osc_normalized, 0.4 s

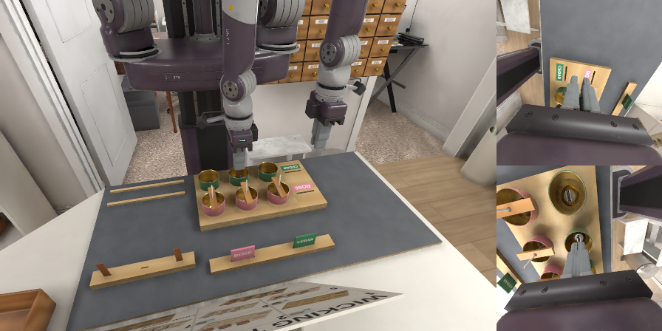R 260 37 85, 0 0 -100, -100 1 0, 0. L 299 240 155, -1 -1 -100, 100 -1 -1, 10. Base. Camera 796 -77 513, -76 20 -62, 24 97 1

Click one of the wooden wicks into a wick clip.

[0.005, 0.008, -0.047, 0.000, 0.000, 0.000, 1.00, 0.000, 0.000, 0.000, 0.000, 0.000, 0.000, 0.79, 0.000, 0.000, 0.000]
